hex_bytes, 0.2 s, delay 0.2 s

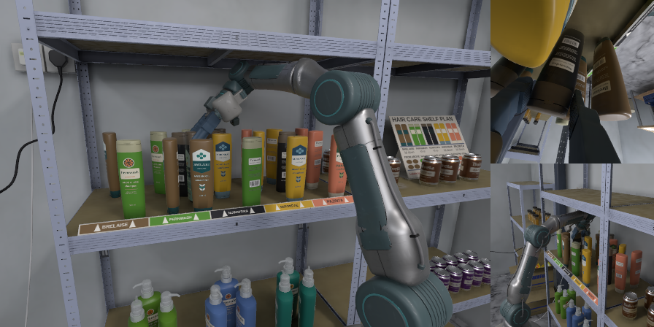R -146 114 803, -57 76 -29, 43 -3 -90, 64. Base. Camera 1333, 0 22 98, 100 -1 0

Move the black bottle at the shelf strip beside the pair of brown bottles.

8307FA83E7FE7F380C651800800800
